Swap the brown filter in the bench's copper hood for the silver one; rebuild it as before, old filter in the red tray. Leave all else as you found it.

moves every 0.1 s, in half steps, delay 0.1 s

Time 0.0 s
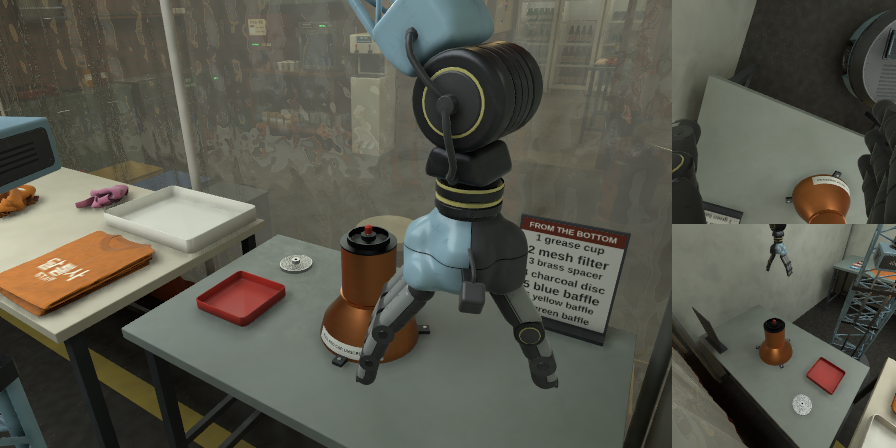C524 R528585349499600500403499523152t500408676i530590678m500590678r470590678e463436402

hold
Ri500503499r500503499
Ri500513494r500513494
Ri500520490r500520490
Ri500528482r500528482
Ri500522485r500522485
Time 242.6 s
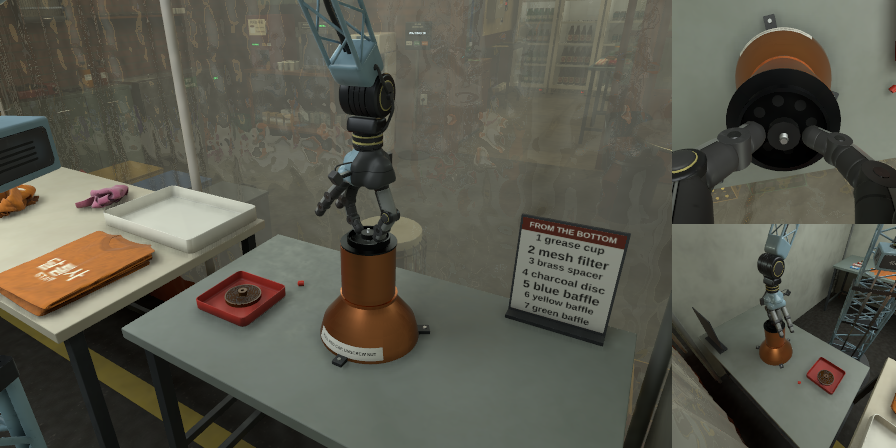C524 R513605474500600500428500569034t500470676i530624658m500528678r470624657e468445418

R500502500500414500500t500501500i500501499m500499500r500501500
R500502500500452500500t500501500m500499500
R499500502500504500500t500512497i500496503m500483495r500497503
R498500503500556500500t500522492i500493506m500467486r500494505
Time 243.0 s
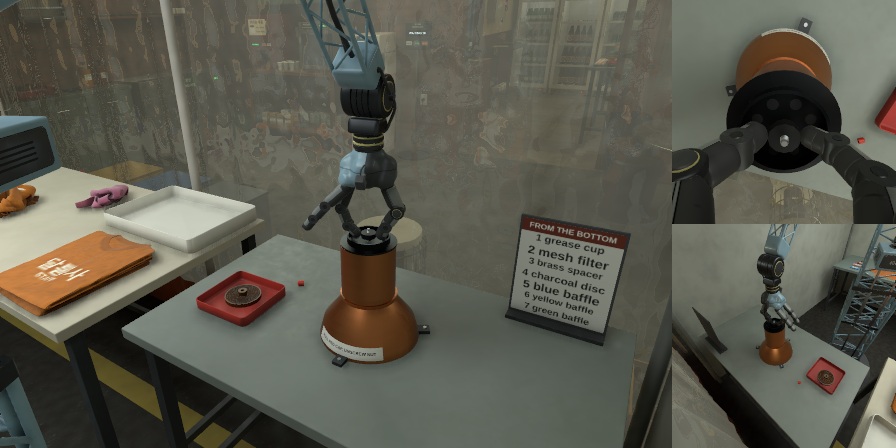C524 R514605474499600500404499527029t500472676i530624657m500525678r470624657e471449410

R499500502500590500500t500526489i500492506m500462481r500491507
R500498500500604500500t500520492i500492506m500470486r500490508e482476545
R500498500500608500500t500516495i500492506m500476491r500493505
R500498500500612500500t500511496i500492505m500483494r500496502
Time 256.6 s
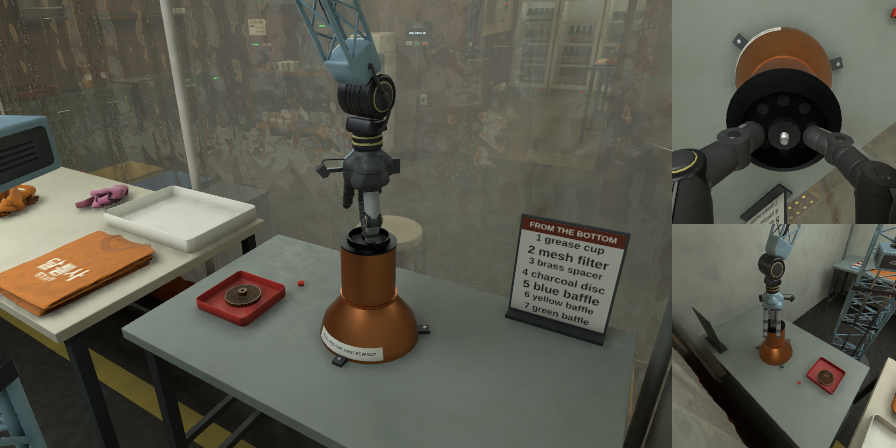C524 R514605474500600500480500598036t500469676i530622659m500529678r470625657e463441431

R500502500500386500500t500502500
R500502500500398500500t500512497i500500499m500483495r500498502
R500502500500436500500t500524491i500498502m500465485r500495504
R499500502500484500500t500501500i500504497m500502501r500500499
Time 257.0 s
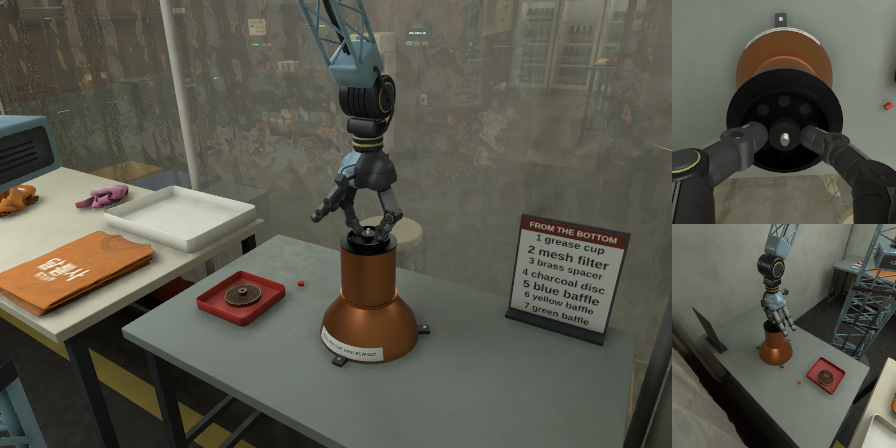C524 R514606474500600500419500559025t500474675i530620661m500523677r470624658e467445420

R498500499500544500500t500503500i500504496m500494499r500501499
R498500499500586500500t500509497i500500499m500485495r500495504
R500500500500608500500t500514495i500492506m500478491r500492506
R500500500500614500500t500511496m500482493
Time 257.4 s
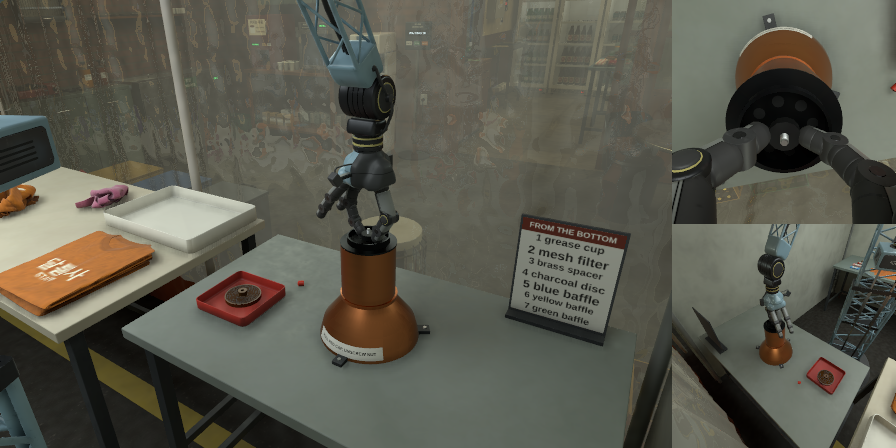C524 R514606474500600500443500582024t500475675i530621660m500523677r470620661e466444423

R500500500500616500500i500492506m500484495r500492506
R500498500500618500500t500510497i500492505r500492505
R500500500500618500500i500492505r500492505
R500500500500618500500t500509497i500492505m500485495r500492505
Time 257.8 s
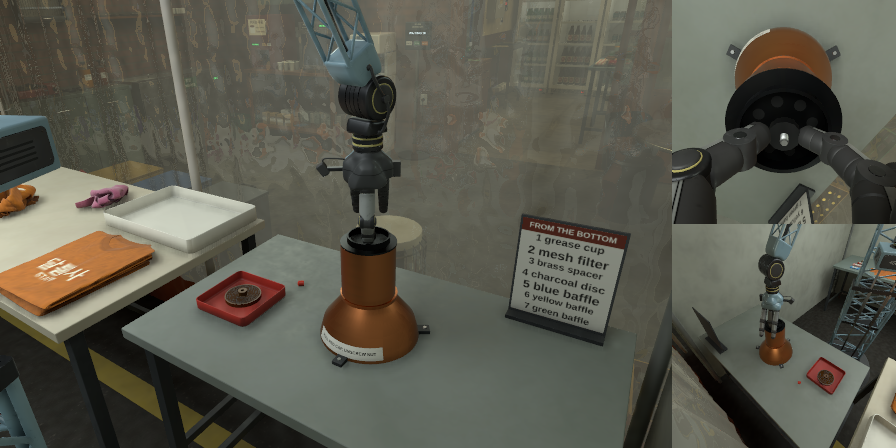C524 R514606474500600500521500598024t500475675i530611667m500523677r470610668e461441435

R500500500500618500500t500508498i500492505m500486496r500492505
R500500500500620500500i500492505m500488496r500492505e477498549
R500500500500620500500t500507498i500491504r500491504
R500500500500620500500t500507498i500493504m500490497r500493503
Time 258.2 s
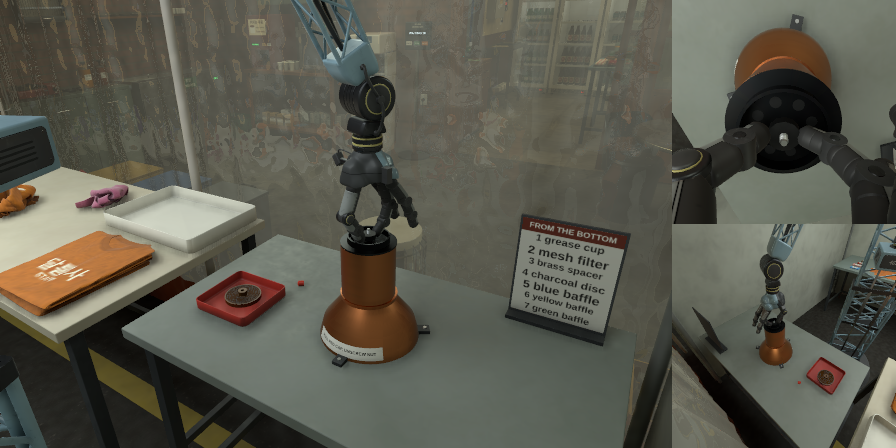C524 R514606474500600500586500550024t500475675i530601673m500523677r470601674e457440446

R500500500500618500500t500506498i500495502m500491497
R500500500500618500500m500492498
R498500499500618500500t500505499
R498500499500618500500m500493498
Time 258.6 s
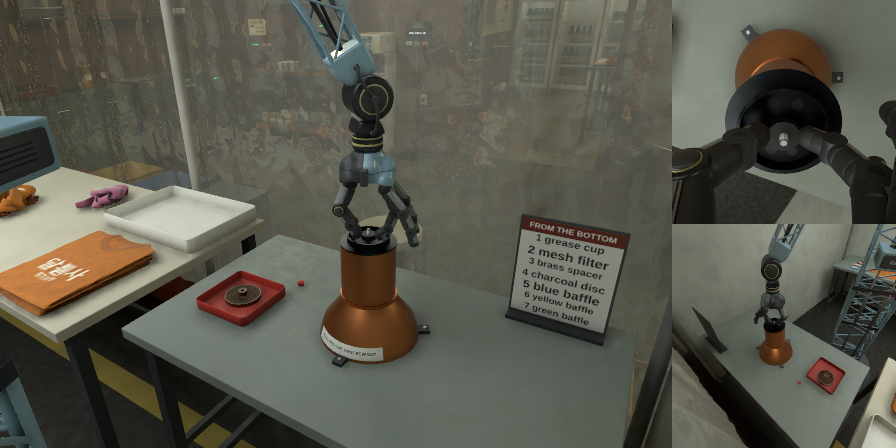C524 R514606474500600500595500470025t500474676i530595676m500523677r470595676e452440456

R500500500500618500500
R500500500500616500500t500504499i500501500m500494499r500501500
R500500500500612500500t500503499i500505498m500496499r500504498
R500502500500610500500t500502499i500508496m500497499r500508496
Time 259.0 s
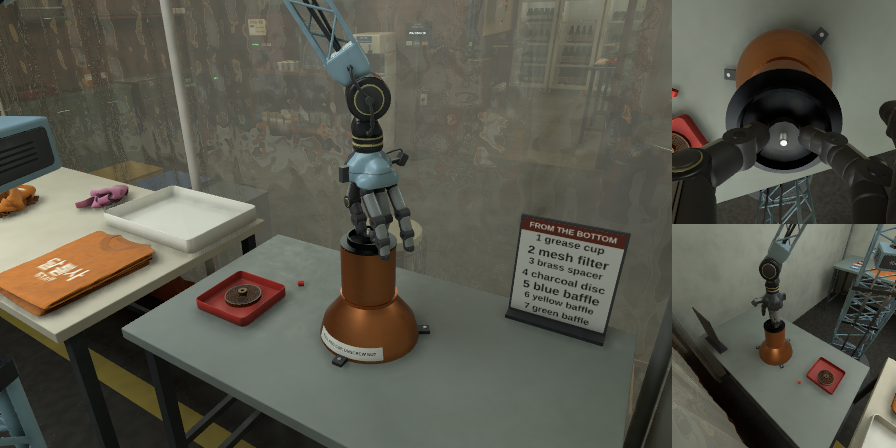C524 R514605474500600500543500410026t500474676i530596676m500523678r470596676e446443467

R498502499500608500500i500511494m500498499r500511494
R500502500500608500500t500502499i500512493r500512493
R500500500500606500500t500503499i500510494m500496499r500510494
R500500500500606500500t500506498i500503498m500491497r500503498
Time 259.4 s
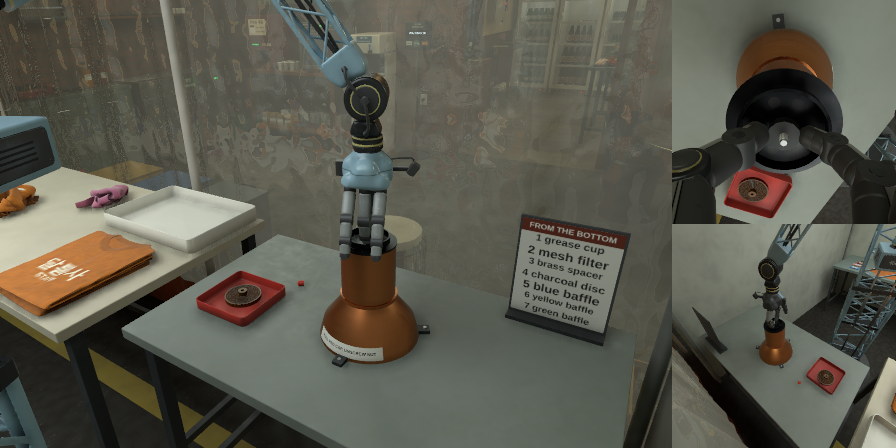C524 R514606474500600500469500405026t500474676i530608669m500524678r470608669e440447477

R498500499500604500500t500509498i500495503m500487496r500495503
R498500499499602502500t500509497i500492505m500486495r500492505
R498502499499600502500i500492504m500488496r500493504e469538551
R499502497500600500500t500504499i500499500m500495499r500499500e455564573
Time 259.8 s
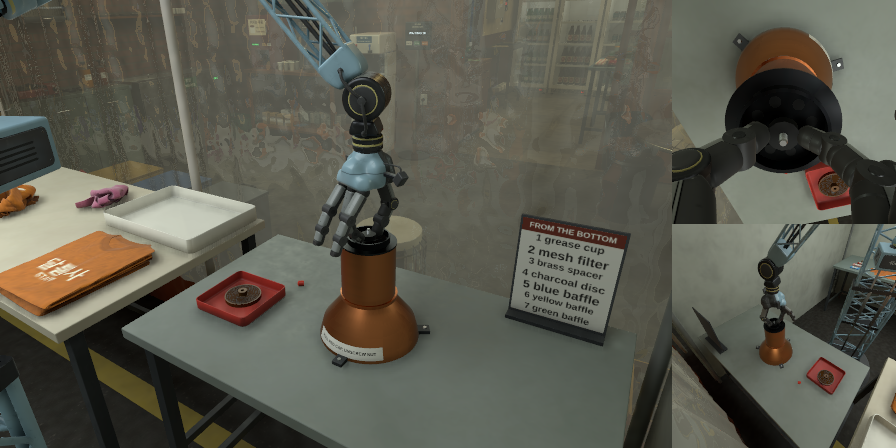C524 R514606474499600500414500449025t500474676i530605671m500522677r470605671e435452486

R499502497500600500500t500499500i500505497m500501500r500505497e439594592
R498502499498588499500e439600585
R500500500498552499500t500499500m500501500e463566550
R501500498500518500500t500499500i500502499m500501500
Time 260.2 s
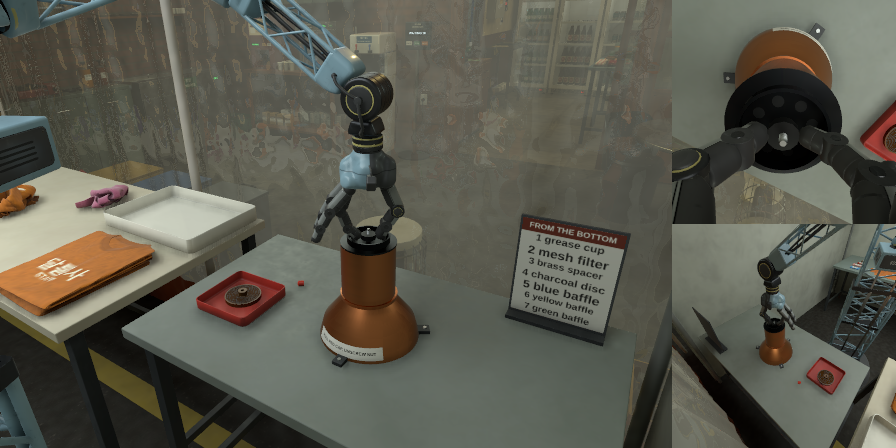C524 R514606474500600500401500511028t500473676i530608669m500524678r470608669e425468502

Rt500499500m500502500
Rt500497500m500503500
Rt500498500
R498500499500472500500i500502499m500501500r500502498e516466477
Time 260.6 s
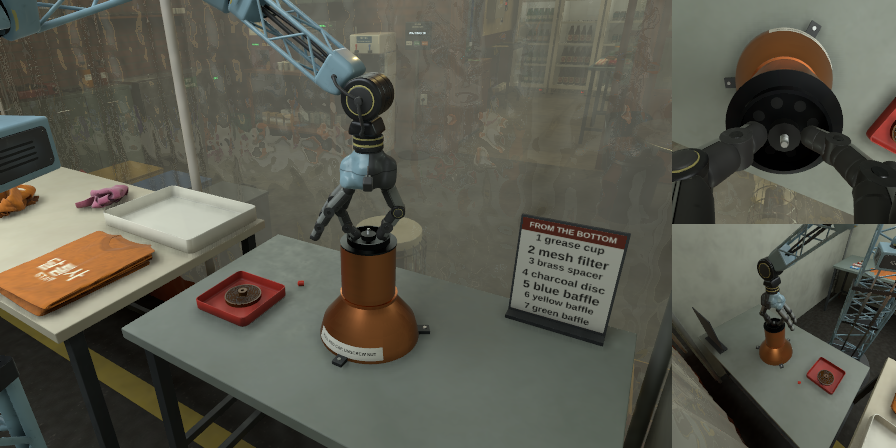C524 R514606474500600500401500513032t500471676i530609668m500527678r470608669e423471504

R498500499500436500500t500499500i500508494m500501500r500509494e543424442
R501496498500410500500i500510493r500510493e562396409
R500494500500402500500i500509493r500509494e558410409
R501494503500400500500i500506496r500506496
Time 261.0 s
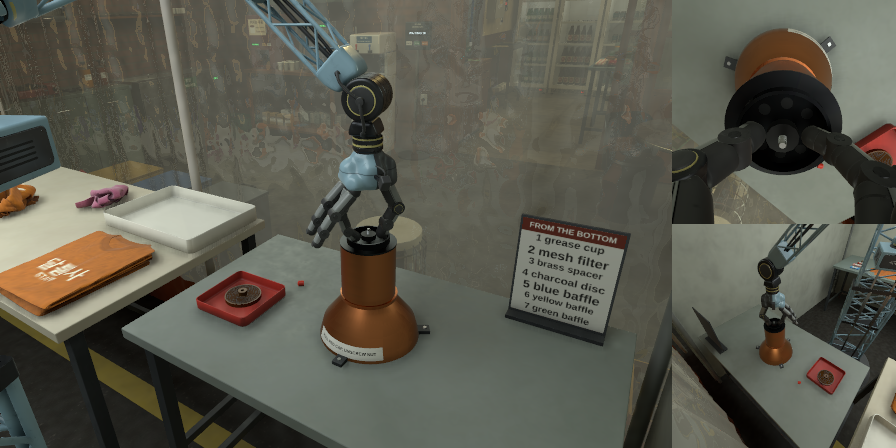C524 R514606474500600500405500469034t500470676i530617663m500527678r470617663e430459494

R499498502500400500500i500505496r500505496
R499498502500400500500r500504497
R500498500500398500500i500502498r500502498
R500498500500396500500i500503497r500504496
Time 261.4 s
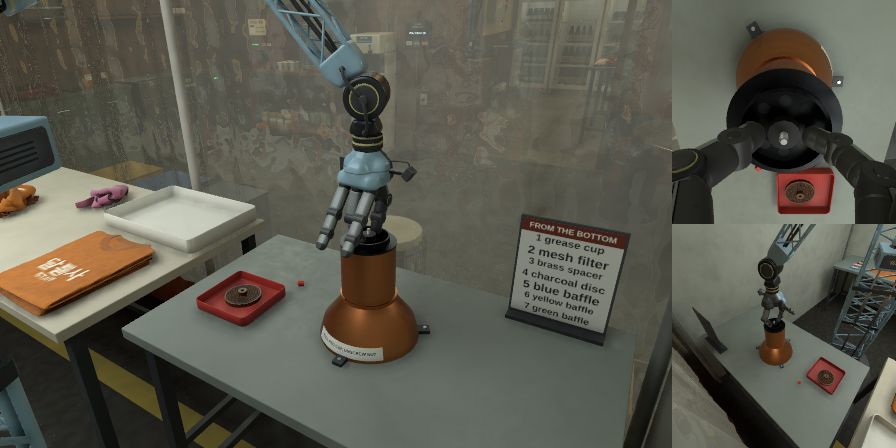C524 R514605474500600500448500415034t500470676i530622660m500528678r470621660e437449483

R500500500500392500500i500504496
R500500500500390500500r500504496
R499500497500388500500i500504496
R498498499500388500500i500503497
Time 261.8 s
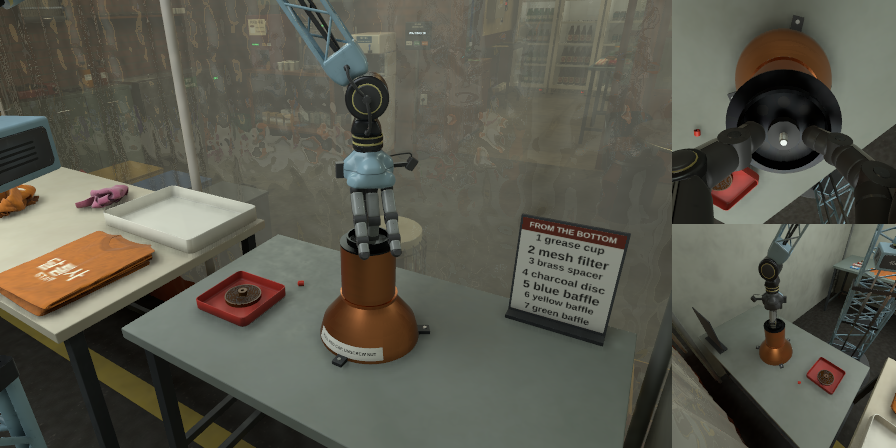C524 R514605474500600499521500402034t500470676i530621660m500528678r470621660e442445474

R498498499500388500500
R499500502500386500500
R500500500500384500500
R500500500500384500500i500503497
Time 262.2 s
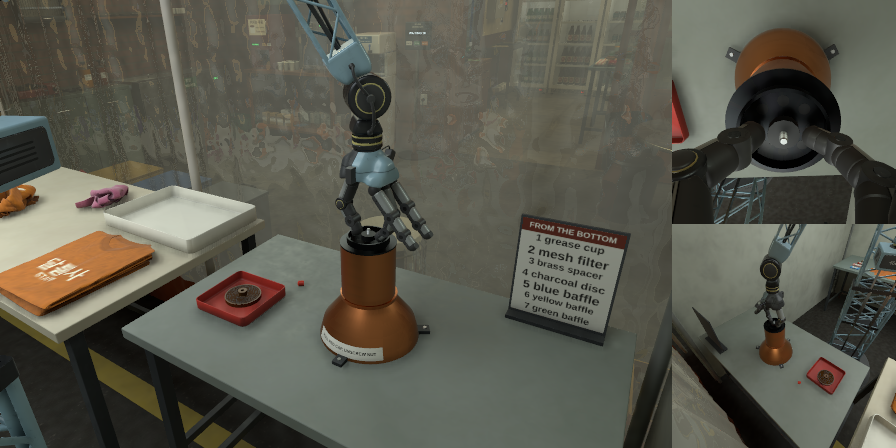C524 R514605474500600499585499447034t500470676i530621661m500528678r470621660e447441464

R500498500500384500500
R500498500500384500500
R500500500500382500500i500503497
R500500500500382500500
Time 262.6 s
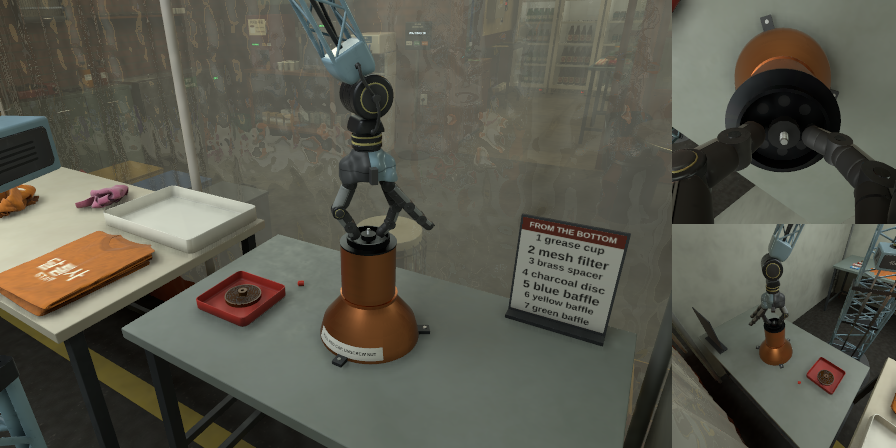C524 R514605474501600500597499525034t500470676i530620662m500528678r470621660e453439453

R500500500500382500500i500503497
R500498500500384500500i500503497
R498500499499384502500i500503497
R500500500500384500500i500503497e531510434
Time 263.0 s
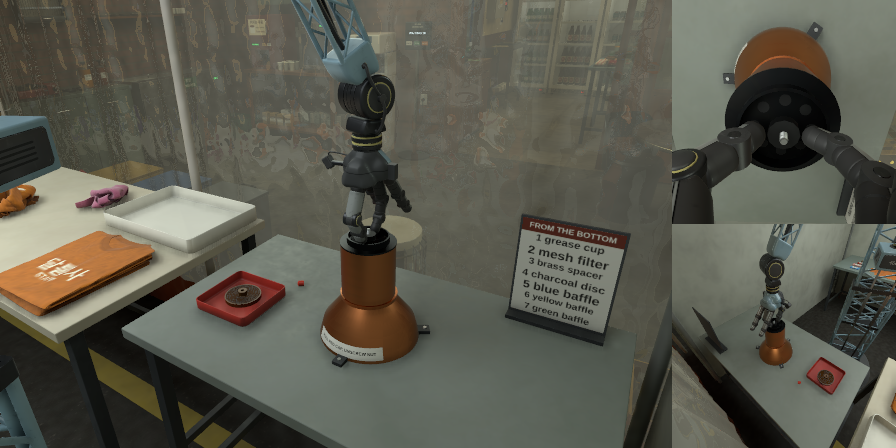C524 R514605474501600500547500588034t500470676i530617663m500528678r470622660e458439442

R500502500500382500500
R499502497500382500500i500505496
R498502499500384500500t500503500i500509492m500498500r500503497
R500502500500386500500t500505500m500496500
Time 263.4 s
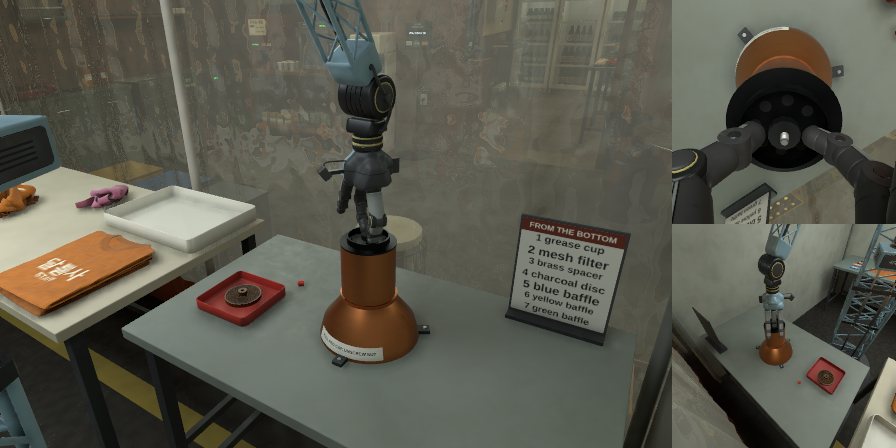C524 R514605474500600500467500594034t500470676i530617664m500528678r470621660e464442429

R500502500500398500500t500505500
R500502500500436500500t500505500m500496500
Rt500504500m500500501
Rt500513495i500503498m500480493r500502498
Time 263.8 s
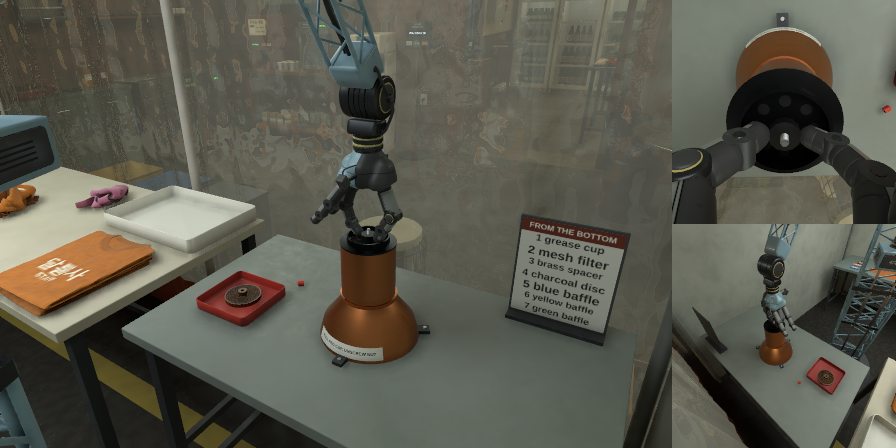C524 R514606474500600500420500560027t500474676i530620661m500525678r470621661e467445420

Rt500525488i500499501m500462481r500499501
Rt500533483i500495504m500452471r500495504
R500498500500528500500i500492507m500454473r500493505
R498498499500568500500t500533484i500491506m500452472r500492506
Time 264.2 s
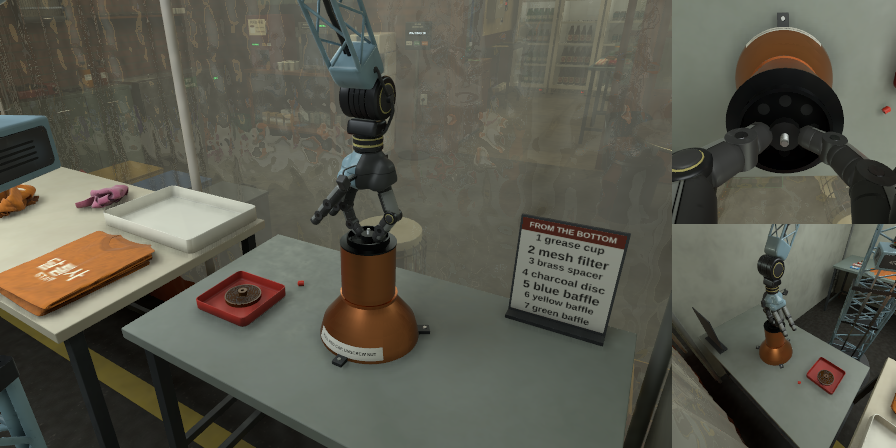C524 R514606474500600500421500562022t500477675i530618663m500522677r470617664e468445420

R499498502500600500500i500493505r500492506
R499498502500612500500i500495503r500492505
R499498502500614500500r500496503
R499498502500612500500
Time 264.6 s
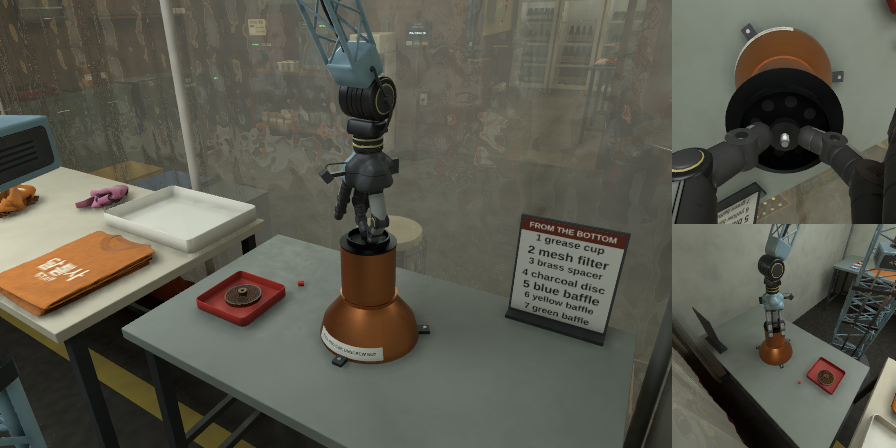C524 R514606474500600500478500597022t500477675i530605672m500522677r470607671e464442428

R499498502500612500500i500504498r500498501
R500498500500612500500r500500499
R500498500500612500500
R500498500500612500500m500451471r500497501
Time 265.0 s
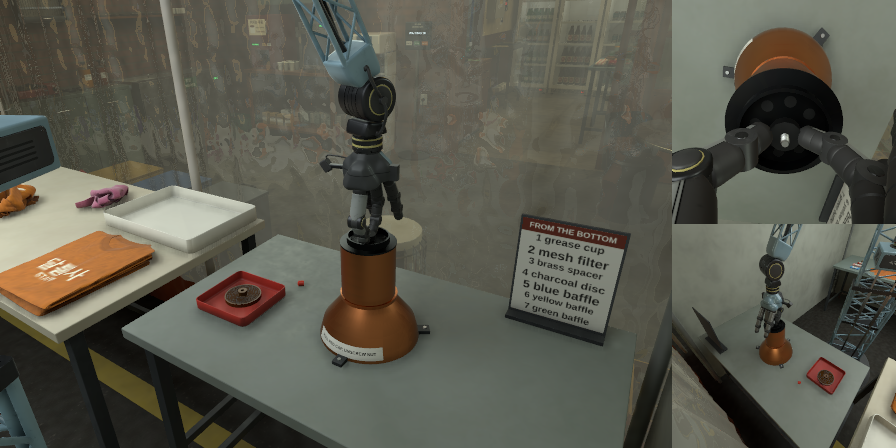C524 R513606474500600500561499579022t500477675i530607671m500522677r470606671e458440442

R500498500500612500500i500499500r500493504
R502498501499612502500r500492505e477500549
R502498501499612502500i500498501r500493503
R500498500500612500500i500495503r500496501
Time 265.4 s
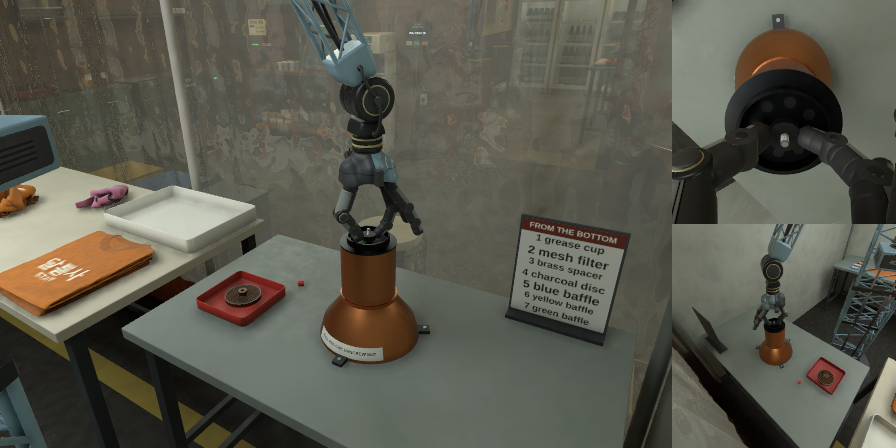C524 R513606474500600500597500522022t500477675i530606671m500522677r470600674e455440450

R500498500500612500500
R500498500500612500500r500498501
R500498500500612500500
R501498498500612500500
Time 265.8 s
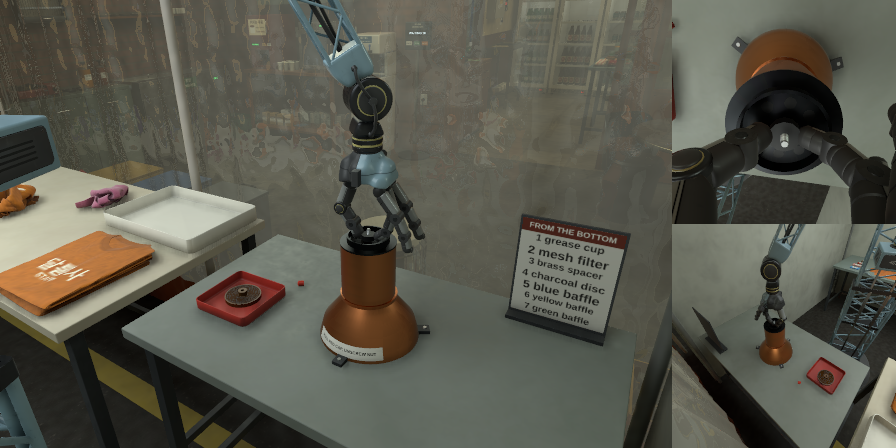C524 R513606474500600500585500447022t500477675i530602674m500522677r470596676e450441460

R501498498500612500500
R501498498500612500500
R499498497500602500500
R498498499500584500500
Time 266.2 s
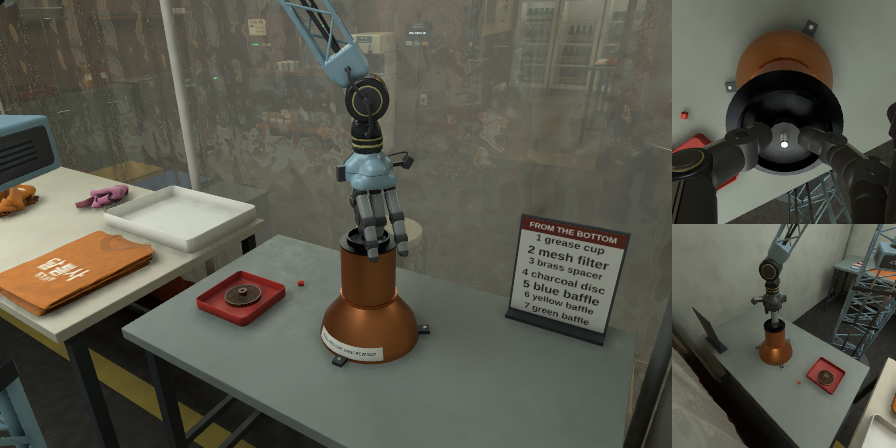C524 R514606474500600500523500403022t500477675i530601674m500522677r470595676e444444471

R499498497499570502500
R499498497499564502500
R499498497500564500500
R499498497500564500500
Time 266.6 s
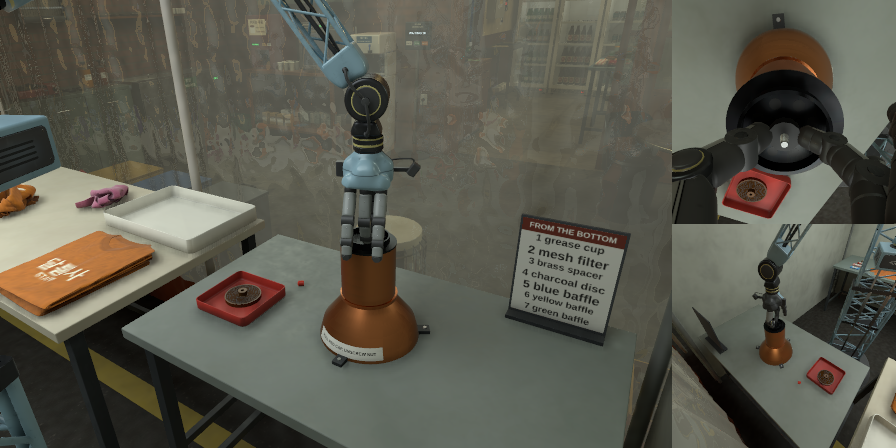C524 R514606474500600500474500403022t500477675i530601674m500522677r470595676e440447478

R499498497500564500500
R498498499500566500500
R498498499500556500500
R498498499500540500500
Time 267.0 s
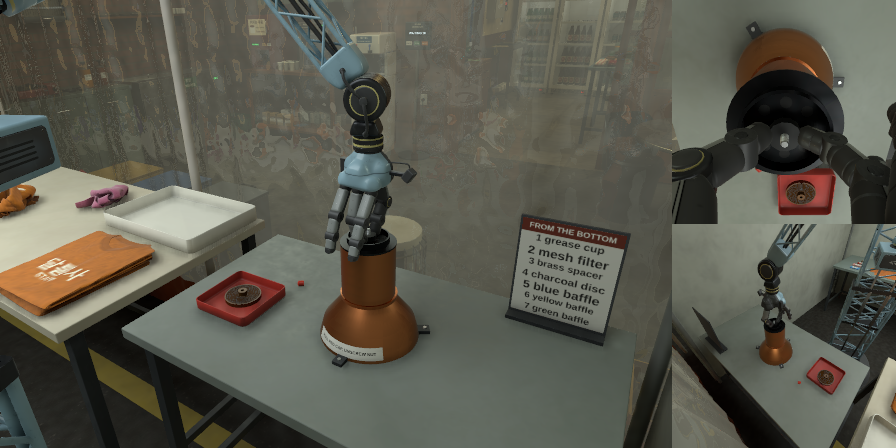C524 R514606474500600500436500423022t500477675i530601674m500522677r470595676e437450483

R500500500500498500500
hold
hold
hold
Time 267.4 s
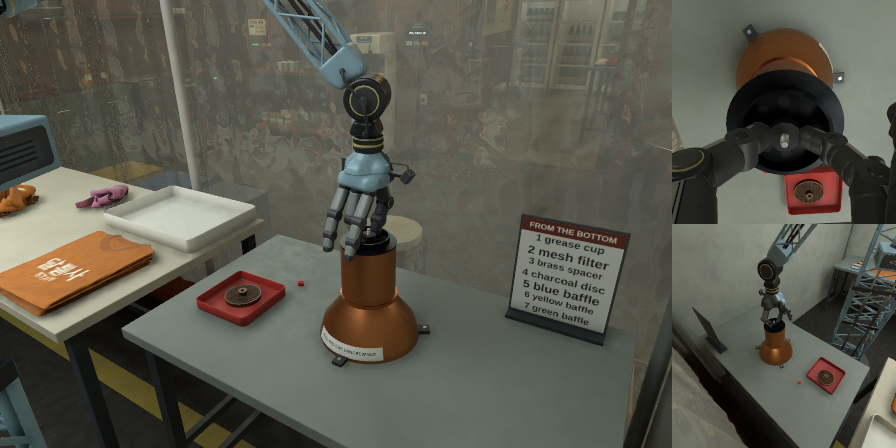C524 R514606474500600500434500425022t500477675i530601674m500522677r470595676e437451484

hold
Rt500529487m500457477
Rt500512496m500481493
Rt500499500m500499500
Rm500501500
hold
Rt500500499
R498500499t500498500m500501500
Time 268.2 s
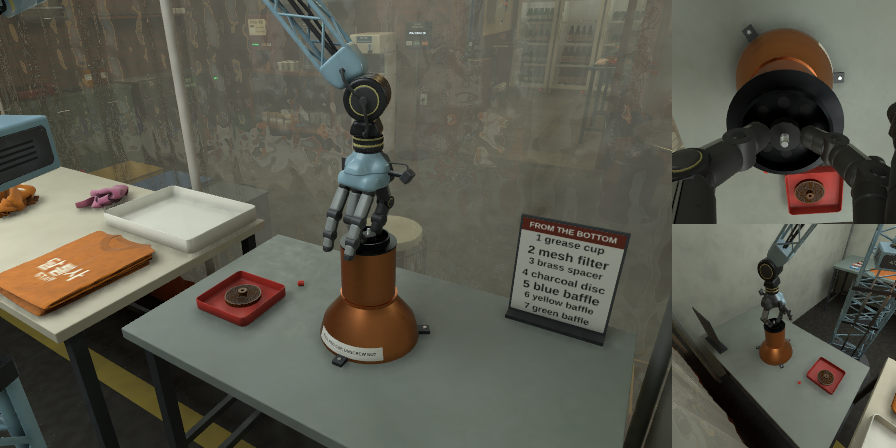C524 R514606474500600500434500425027t500474675i530601674m500525678r470595676e437451484

Rt500497500m500502500
Rt500497500m500503500
Rm500501500
Ri500507496m500501500r500509496
R500494500t500499500i500513491r500517491
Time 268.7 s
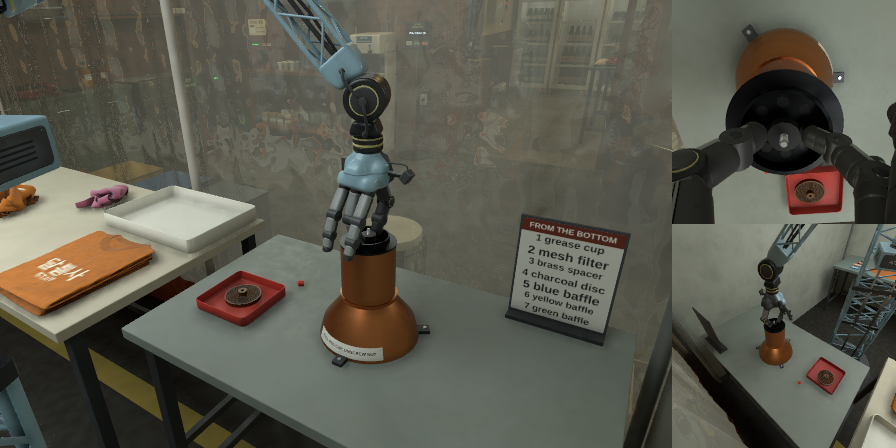C524 R514606474500600500434500425032t500471675i530601674m500527678r470595676e437451484

R500486500t500499500i500517488m500501500r500520488
R500474500i500515488r500519487
R500464500t500499501i500511491r500513490
R500464500i500507494r500509492
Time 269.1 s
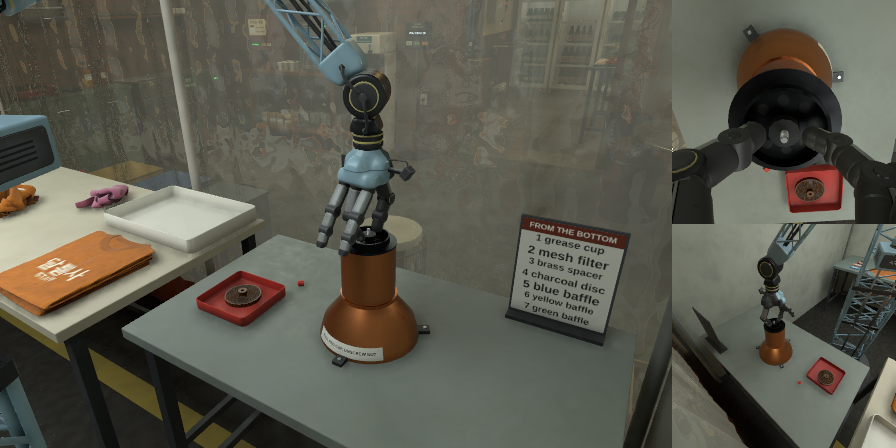C524 R514603474500600500434500425034t500471675i530617663m500528678r470615665e436449484

R500474500
R500486500r500503497
Ri500501499
Rr500501499
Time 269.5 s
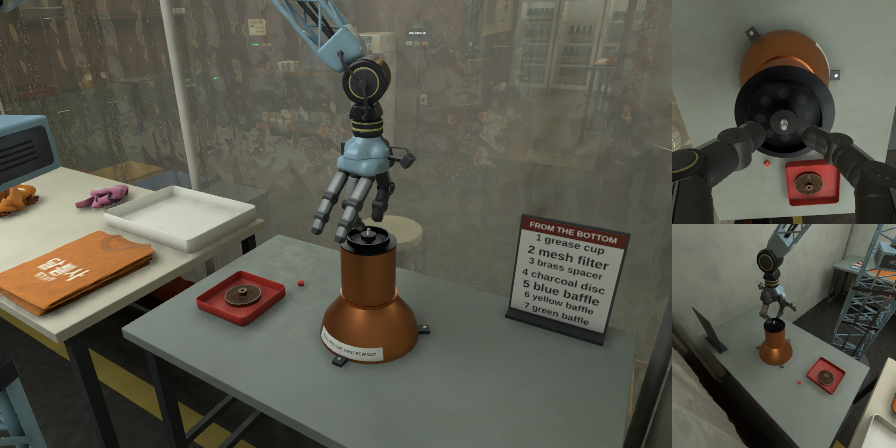C524 R514598474500600500434500425035t500470676i530624658m500528678r470623658e434446484

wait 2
Rt500498500m500502501r500501500
Rt500486504m500514504
Rt500464506m500536506
Rt500449502m500551501
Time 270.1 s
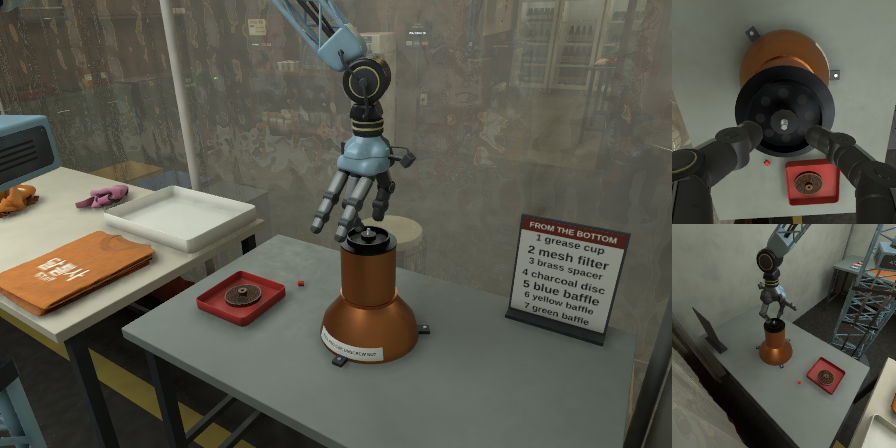C524 R514598474500600500434500425048t500464678i530624657m500535680r470626656e434446484

Rt500453497m500548496
Rt500469495m500531494
Rt500483495
Rt500490497
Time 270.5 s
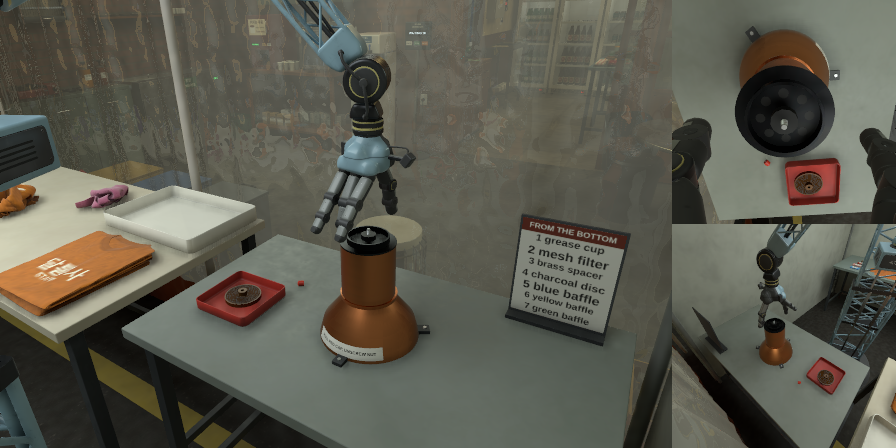C524 R514598474500600500434500425150t500415678i530624657m500588679r470625657e434446484

Rt500494498
R496500502500496500500t500499499m500497500
R493498508500488500500t500505499m500494500
R485496517500476500500t500509499m500491500
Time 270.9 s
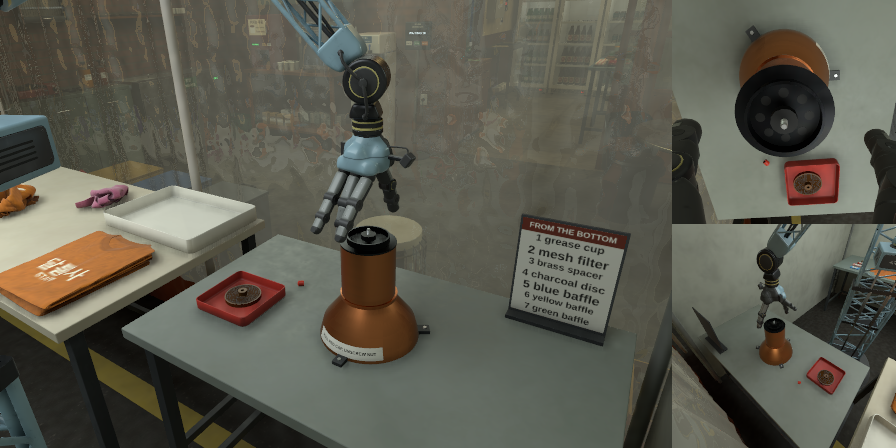C524 R513598474500600500435500424152t500409677i530624657m500588678r470625657e434446484

R474492531500460500500t500510499m500490499
R464488544500444500500t500510500m500490500
R457486551500432500500t500508500m500489500
R453490554500428500500t500507500m500489500
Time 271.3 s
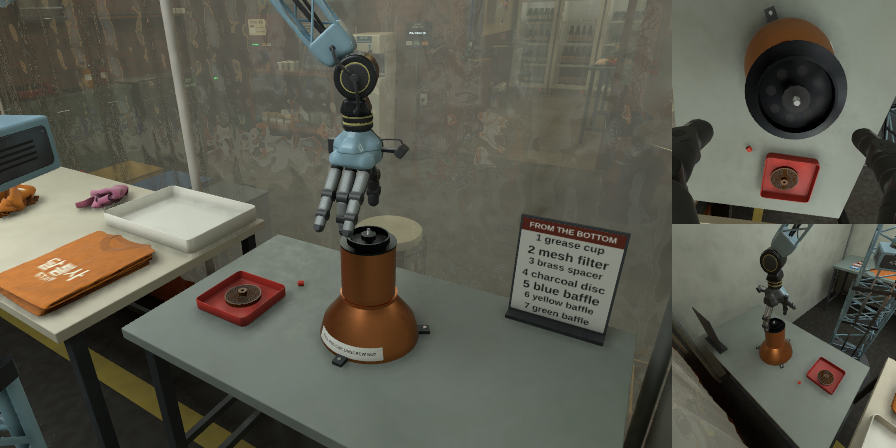C524 R508596481500600500461500408131t500421676i530624657m500576678r470625657e431442483

R454490556500426500500t500506500m500489500
R454492556500426500500t500506500m500489500
R452492555500426500500t500507500m500489500
R453496554500428500500t500508499m500488500
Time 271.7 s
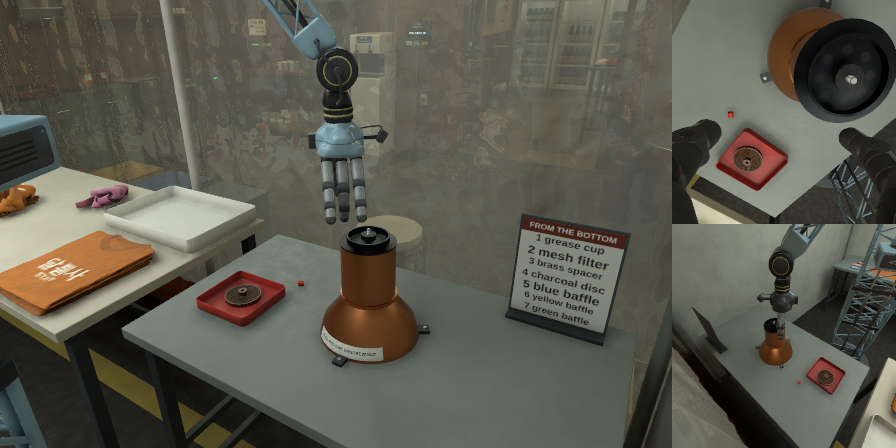C524 R499595492500600500512500401111t500428676i530624657m500562678r470625657e427436482

R455498555500428500500t500508499m500488500
R455504555500428500500t500509499m500488498
R457510551500426500500t500509500m500488493
R460518546502426501500t500509500m500489488
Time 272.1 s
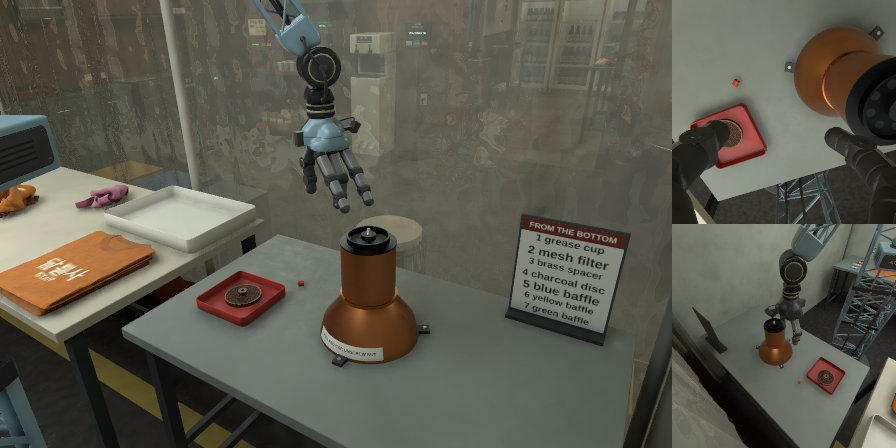C524 R490595503501600499559499420087t500437676i530624657m500548677r470625657e424433482

R466526540502428501500t500510500m500489485
R469536535500428500500t500510500m500490488
R474546531500428500500t500510497m500490493
R477554526500426500500t500510492m500490498
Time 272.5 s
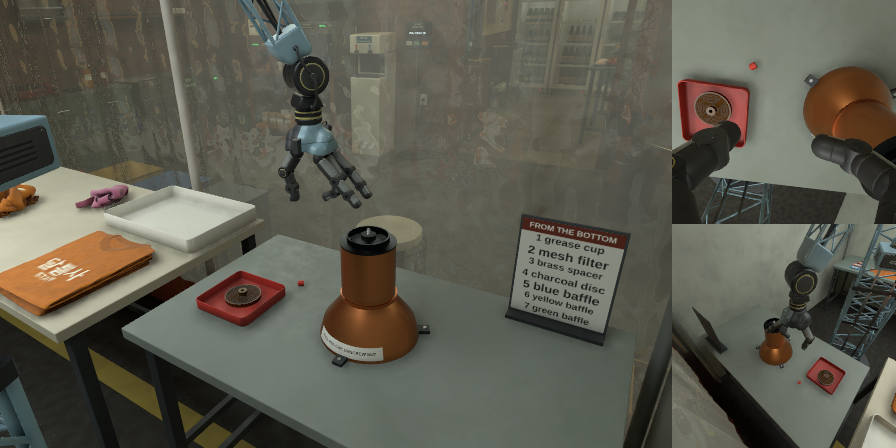C524 R483601511500600500592499460062t500448676i530624657m500533661r470625657e425434482

R483560520500428500500t500511487m500495500
R485566517500428500500t500511485m500496500
R484568518502428501500t500510489m500498500
R484568518502426501500t500509494
